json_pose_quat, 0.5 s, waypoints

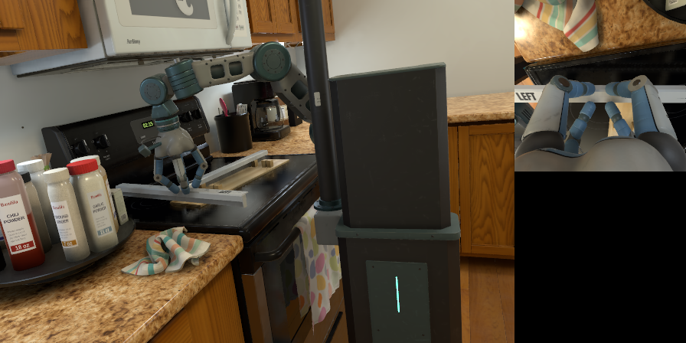R -145 531 1020, 11 -2 -99, 83 55 8, 32, tips 0 -25 155, 25 0 155, 0 26 156, -26 0 156. Base. Camera -1050 -84 1297, 89 39 -24, 37 -92 -14
{"arm": {"position": [-0.145, 0.531, 1.020], "rotation": [0.052, 0.477, 0.877, 0.018], "gripper": 0.032, "thumb": [0.000, -0.025, 0.155], "index": [0.025, 0.000, 0.155], "middle": [0.000, 0.026, 0.156], "ring": [-0.026, 0.000, 0.156]}, "base": [0.000, 0.000, 0.000]}

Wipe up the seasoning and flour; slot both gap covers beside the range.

{"arm": {"position": [-0.181, 0.530, 0.992], "rotation": [0.047, 0.412, 0.910, 0.024], "gripper": 0.017, "thumb": [0.000, -0.017, 0.151], "index": [0.011, 0.000, 0.148], "middle": [0.000, 0.010, 0.148], "ring": [-0.009, 0.000, 0.148]}}
